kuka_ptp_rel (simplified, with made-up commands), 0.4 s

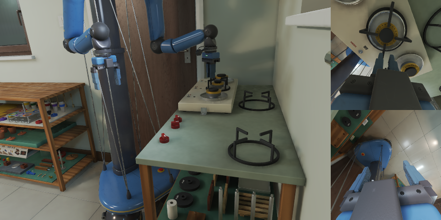R joints 2 -36 141 0 -105 -2, 215 -220 175, 0 0 -100, 0 -100 0, 94. L joints 18 -6 113 0 -107 55, 377 312 136, 0 0 -100, 96 -29 0, 18. Torso joints 784. Base. Camera 1141 -713 384, -71 63 -32, 68 73 -7

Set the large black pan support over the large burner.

R: PTP_REL {A1 0.04, A2 -0.08, A3 0.04, A4 0.01, A5 0.05, A6 -0.04}
L: PTP_REL {A1 -4.08, A2 11.23, A3 -11.18, A4 0.00, A5 -0.01, A6 4.08}
L: GRIP(23.7)
